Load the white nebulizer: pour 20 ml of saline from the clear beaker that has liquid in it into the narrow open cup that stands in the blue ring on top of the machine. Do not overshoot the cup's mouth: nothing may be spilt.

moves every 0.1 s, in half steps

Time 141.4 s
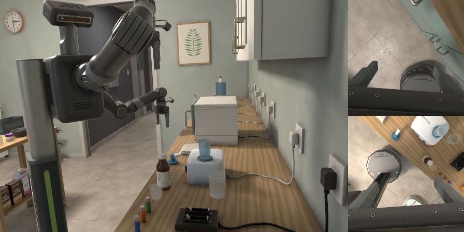C511 R476504505500600500556500417110e472478438 L474598681500600500556500417110e411563648

R496500497 L497498499
R499502498500502500500
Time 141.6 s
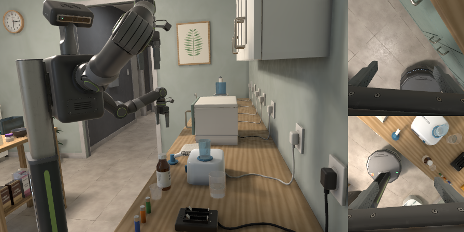C511 R476504505500600500556500417110e472478438 L474598681500600500556500417110e411563648

R508508502500508500500
R523518506500516500500
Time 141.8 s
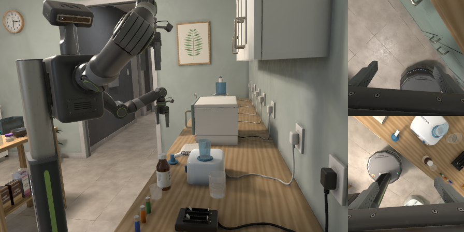C511 R478505506500600500552500415110e472478439 L474598681500600500556500417110e411563648

R542532507501528502500
R559546509501538502500e533540510 L498500501
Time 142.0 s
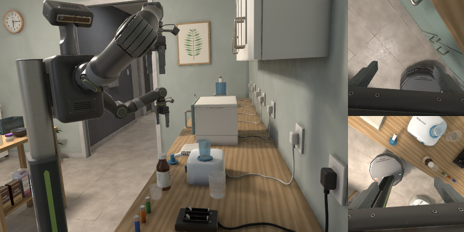C511 R483509507498600500541501409110e474480439 L474598681500600500556500417110e411563648

R567562507498546501500e541560512
R571580501496554502500e537566510
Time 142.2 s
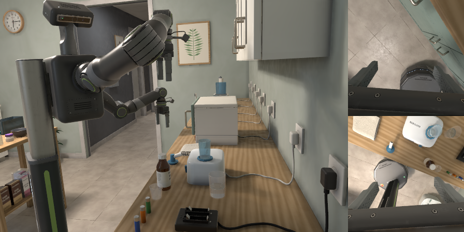C511 R492517508497600500524501403110e479486440 L474598681500600500556500417110e412563648

R569592493496558500500
R562600485493560499500
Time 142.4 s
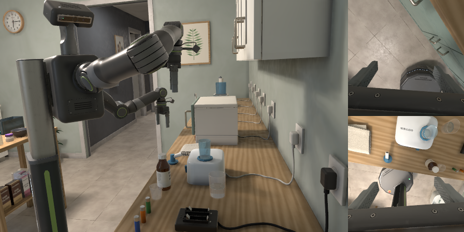C511 R499528507496600499502499400110e480492441 L475598681500600500556500417110e411563648

R551600477491558500500
R540598474491554500500
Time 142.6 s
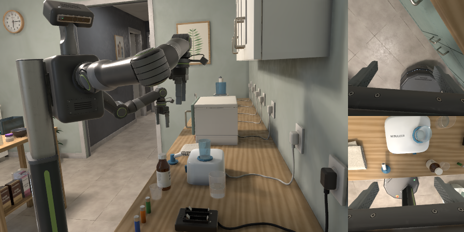C511 R505539505494600496480495402110e482501441 L474598681500600500556500417110e411563648

R528584471492544498500
R517564473492534498500
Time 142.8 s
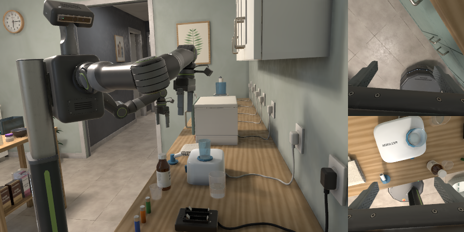C511 R508546502494600495468493405110e482506440 L474598681500600500556500417110e411563648

R506540481495522498500
R500518491496510497500
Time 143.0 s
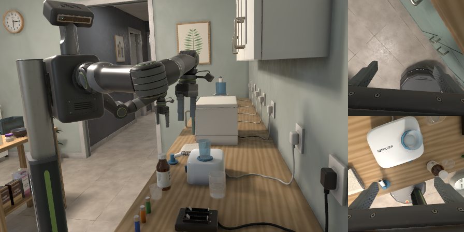C511 R509552500494600493459491409110e481509439 L474598681500600500556500417110e411563648

R498504496
R496498497
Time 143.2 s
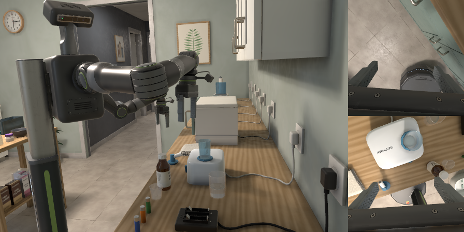C511 R509552500494600492458491410110e481510439 L474598681500600500556500417110e411563648

R496498497500500500500
hold
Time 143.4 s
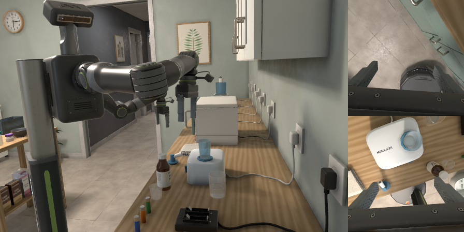C511 R509552500494600492458490410110e481510439 L474598681500600500556500417110e411563648

R494498497503502501500
R493498495504506503500
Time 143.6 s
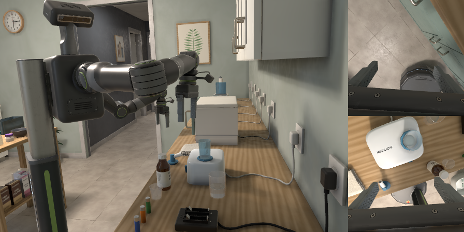C511 R509552500493600493457491410110e480508439 L474598681500600500556500417110e411563648

R495504496506512508500
R500512496511520512500
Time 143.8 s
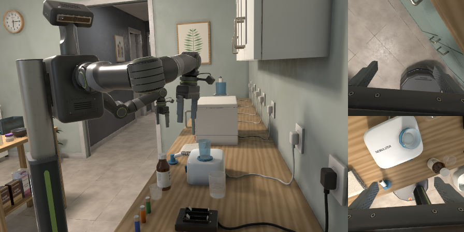C511 R509553500489599497453492412110e479506438 L474598681500600500556500417110e411563648

R507520492515528515500
R514526488517536516500
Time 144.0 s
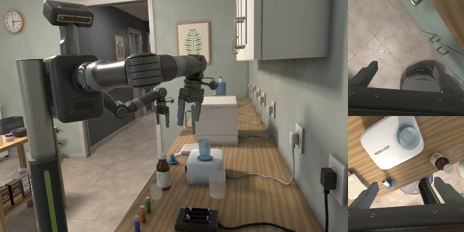C511 R511556499483598504443494418110e478503437 L474598681500600500556500417110e411563648

R521536480519542515500
R530544468519542515500
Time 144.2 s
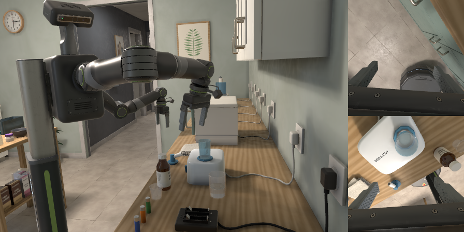C511 R514561496479597515430496428110e475499435 L474598681500600500556500417110e411563648

R538548452517538511500
R542550439516534509500
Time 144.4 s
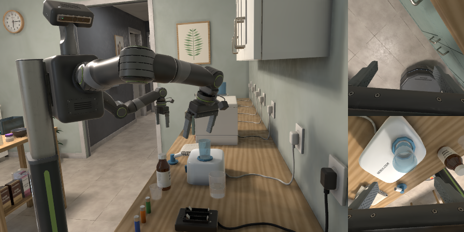C511 R519566490477594524421497438110e474499434 L474598681500600500556500417110e411563648

R540548426514530509500
R536544419513528507500
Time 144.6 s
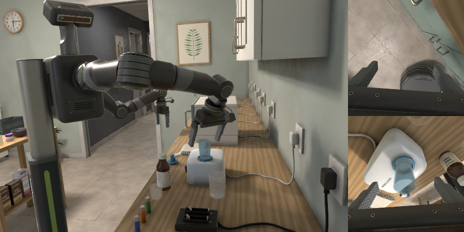C511 R524572482477592532415497448110e472503433 L474598681500600500556500417110e411563648

R531540413513526507500
R524536410514524506500
